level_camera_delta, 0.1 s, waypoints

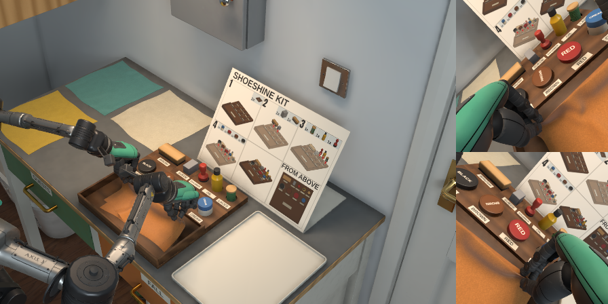R -123 1118 1073, 0 100 1, 58 -1 82, 0, tips 16 30 124, 24 44 123, 6 44 123, -11 43 56, -22 42 51. L -273 1119 1208, -1 100 0, -79 -1 -61, 0, tips 15 -37 124, 22 -48 125, 3 -46 123, -10 -43 56, -22 -42 51. Base. Camera 1172, 0 65 76, 100 -1 0

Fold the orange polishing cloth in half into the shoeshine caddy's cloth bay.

R509516509500500500500t501524491i495492496m499491495r500500500l501499501 L509515510500501499500t503474489i497511495m503508496r500501500l500500500 B500500500
